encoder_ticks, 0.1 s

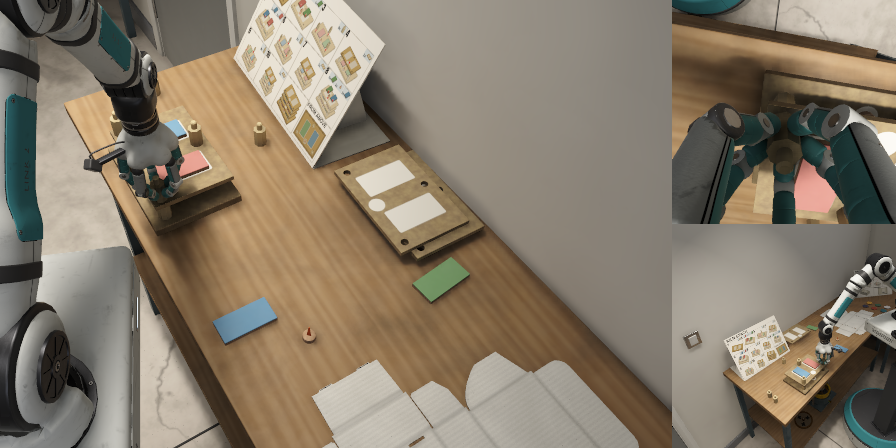R joints -78 41 104 0 35 11, 168 515 100, 0 0 -100, 39 92 0, 21, tips 0 -18 146, 18 -6 146, 11 15 146, -11 15 146, -18 -6 146. Torso joints 802. Base. Camera 306 -334 984, 15 62 -77, 98 -19 4
1158,2511,3236,2044,2446,2177,21,0,-18,146,18,-6,146,11,15,146,-11,15,146,-18,-6,146,802,0,0,2048

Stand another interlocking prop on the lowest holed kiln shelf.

1158,2510,3236,2044,2445,2177,7,0,-9,142,5,-2,139,4,4,139,-3,4,139,-6,-2,140,802,0,0,2048
